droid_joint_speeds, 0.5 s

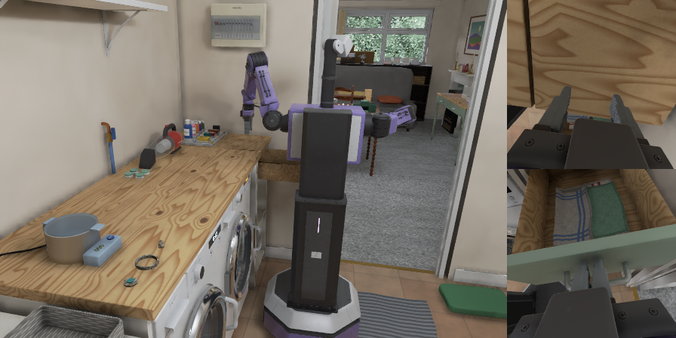R joints 95 39 58 112 -53 -19 -42, 432 20 842, 4 76 -65, 100 -5 0, 10. L joints 170 17 -23 115 1 -58 86, 408 428 994, 1 1 -100, 100 -5 1, 62. Torso joints 715. Base. Camera -1712 59 1509, 93 15 -33, 16 -99 1

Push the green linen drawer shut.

[0.06, -0.35, -0.06, -0.15, -0.02, 0.17, 0.15, 0.90, 0.00, 0.00, 0.00, 0.00, 0.00, 0.00, 0.00, 0.34, 0.000, 0.000, 0.000, 0.000]
